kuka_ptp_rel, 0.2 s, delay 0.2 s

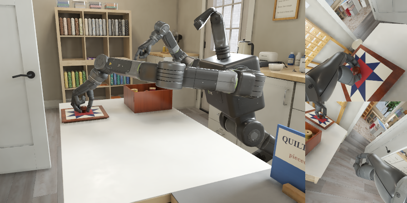R joints 130 86 -65 118 95 -101 31, 401 -396 193, 0 -1 -100, 100 1 0, 0, tips 33 78 94, 29 110 121, 6 40 64, -10 37 59, -22 38 55. L joints 114 8 -93 55 73 -65 45, 734 8 27, -1 0 -100, -99 13 1, 16, tips 15 -31 124, 24 -63 125, 6 -62 125, -9 -40 60, -21 -40 54. Torso joints 119. Base. Camera 633 1053 328, -18 -95 -25, -98 19 0

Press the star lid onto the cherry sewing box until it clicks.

L: PTP_REL {A1 1.60, A2 -0.51, A3 1.37, A4 -1.31, A5 0.99, A6 -1.89, A7 -1.57}
L: GRIP(0.7)
L: SET_index({index_x -0.8, index_y 1.2, index_z -0.1})
L: SET_middle({middle_x 0.3, middle_y 1.0, middle_z -0.9})
L: SET_ring({ring_x -1.0, ring_y -0.9, ring_z 0.1})
